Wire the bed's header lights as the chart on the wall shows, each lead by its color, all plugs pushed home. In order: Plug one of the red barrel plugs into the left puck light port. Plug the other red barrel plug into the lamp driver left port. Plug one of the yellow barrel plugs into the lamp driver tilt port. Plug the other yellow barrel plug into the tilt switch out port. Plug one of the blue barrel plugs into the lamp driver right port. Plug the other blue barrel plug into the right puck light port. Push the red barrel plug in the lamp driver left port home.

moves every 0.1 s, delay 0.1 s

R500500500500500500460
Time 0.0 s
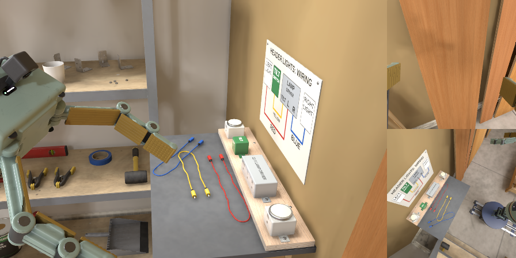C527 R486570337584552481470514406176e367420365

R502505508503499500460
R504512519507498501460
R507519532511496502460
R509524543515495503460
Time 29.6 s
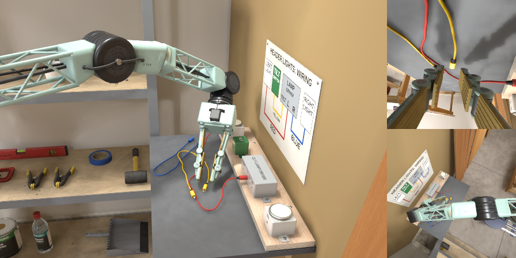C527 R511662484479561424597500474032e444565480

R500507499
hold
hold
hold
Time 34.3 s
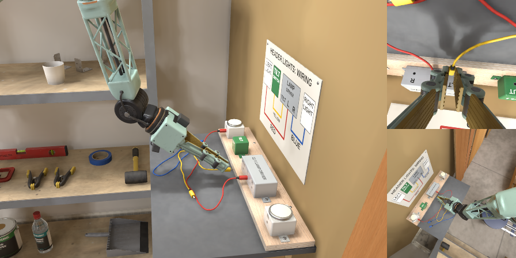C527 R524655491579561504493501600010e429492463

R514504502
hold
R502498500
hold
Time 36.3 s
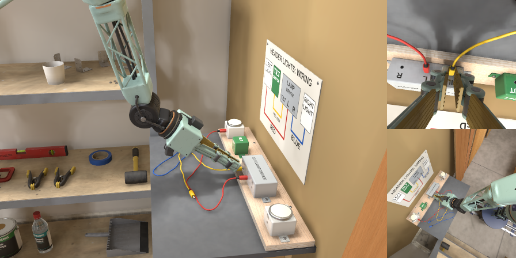C527 R532656492578562510487500599010e433493459

R510500501
R509500501
R507500501
hold
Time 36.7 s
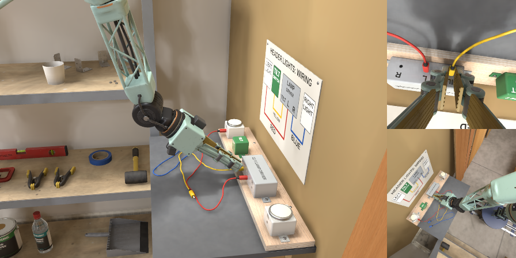C527 R534656492577563511487500599010e433493459

hold
R503500501
R500500500
R500500500
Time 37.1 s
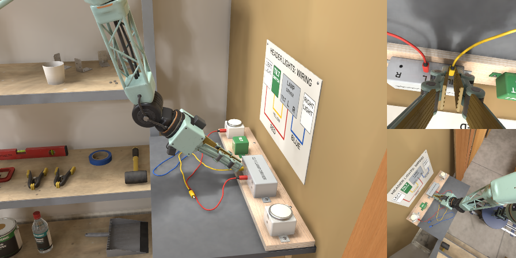C527 R534656492578562511487500599010e433494459

hold
hold
hold
R501500500500500499521
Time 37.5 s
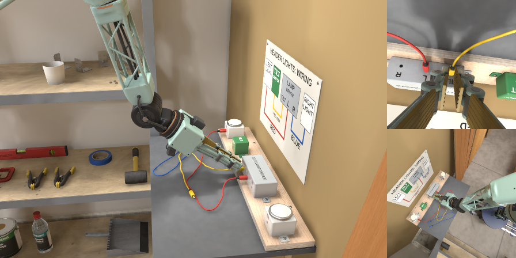C527 R534656493578562510487500599010e433494459

hold
hold
hold
hold
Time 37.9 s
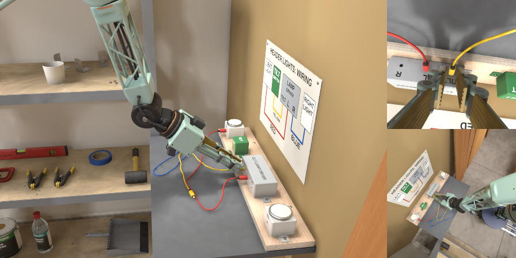C527 R534656492579561510487500599032e433494459

hold
R499498500
R492488499
R486477498500502500500
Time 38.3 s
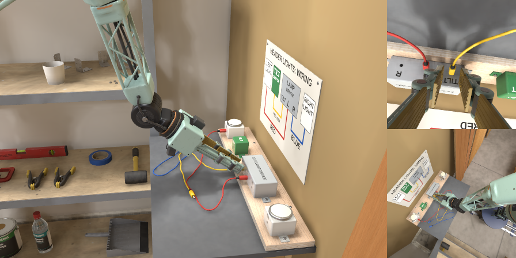C527 R533654492579561510487500599032e432492459

R482475497500509500500
R483482497500516500500
R483489496499520500500
R482492495499522500500
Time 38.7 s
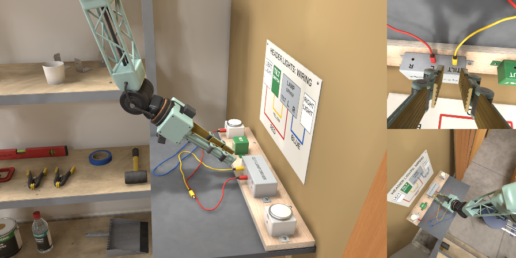C527 R526645491579561497505499600032e423485464

R482495495499522499500
R482497495498522499500
R481499494498522500500
R481501495498521500500
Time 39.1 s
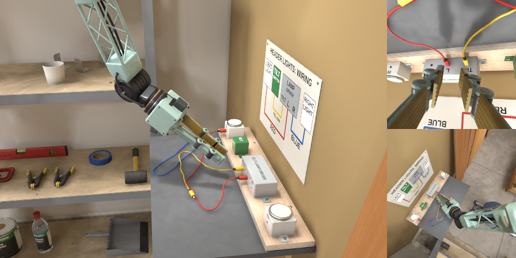C527 R518644488575560474533499594032e416487473

R481502494498521500500
R481503494498521499500
R481504494499522499500
R481505494499521500500
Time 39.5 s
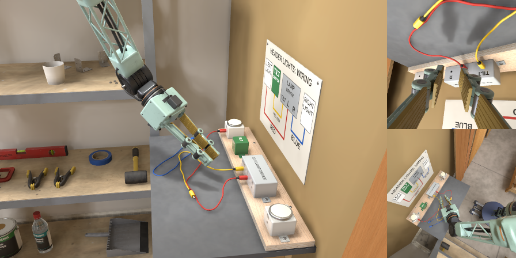C527 R510644486565560453559499581032e414493481

R482505494498521500500
R482506493498521500489
R482509494499521500500
R484509493499521500500
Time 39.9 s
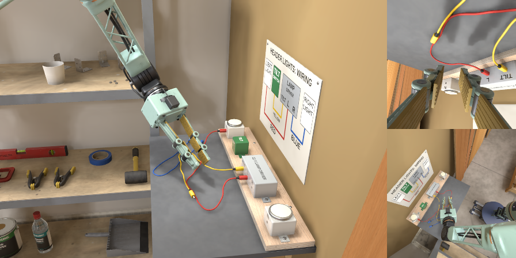C527 R503647483549559436580499560030e415501485

R486511492499520500500
R488514491499519500500
R492518490499514500500
R497521491499509500500
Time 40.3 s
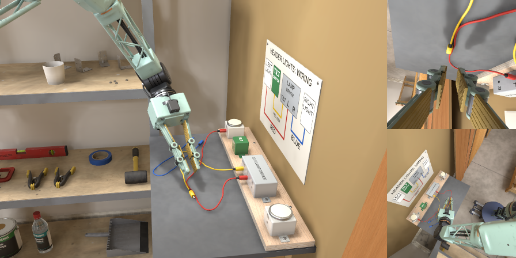C527 R498652480531559425592499538021e420511487

R500514493
hold
R500499500500500500500
R500500501
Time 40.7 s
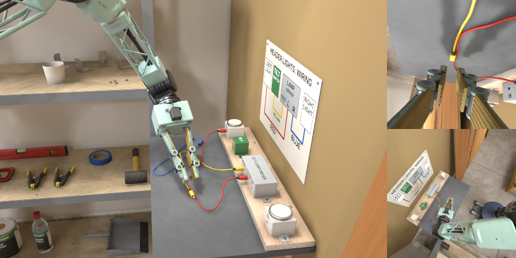C527 R497656478528558424594500535021e422515488

hold
hold
hold
R500506496
R500511493500501500500
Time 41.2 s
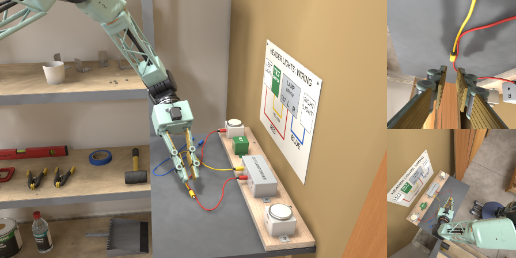C527 R498656478528558424594500535021e422515488

R501516493
R501516496
R500513497
R500509499
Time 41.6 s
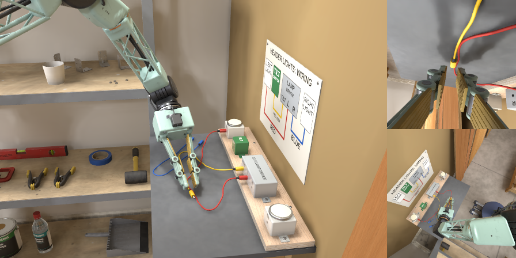C527 R498662475527558423594500534021e424520488

R500504500
R500503500
R500501500
R500500500501500500479
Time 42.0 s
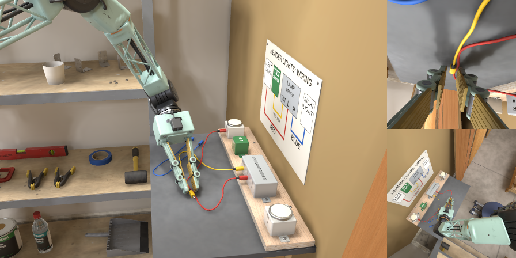C527 R498664475528558423594500534021e425521488

hold
hold
hold
hold
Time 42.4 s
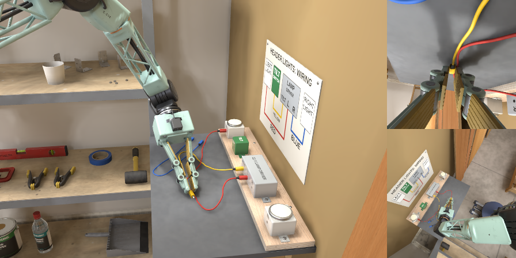C527 R498664475528559424594500534011e425521488

hold
hold
hold
R500486501500499500500
R500472502500496500500
